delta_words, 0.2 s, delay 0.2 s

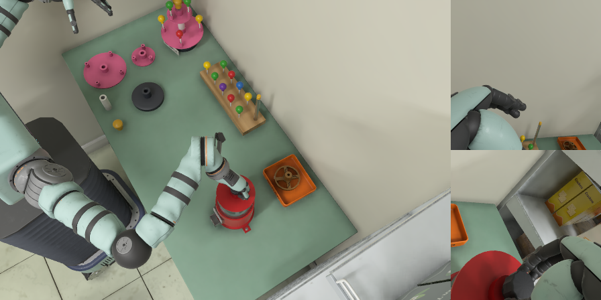R 26 1095 342, -1 100 0, 83 1 -56, 29, tips 14 19 104, 18 61 105, 3 60 104. L -346 811 707, 51 53 -68, -81 2 -59, 81, tips 13 10 103, 18 -89 104, 3 -89 105. Camera 1335, 0 92 39, 100 0 0

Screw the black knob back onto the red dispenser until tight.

R left 2 up 1 away 1 ccw 52 open 5t500497499i500502500m500503500 L near 1 tipaway 0
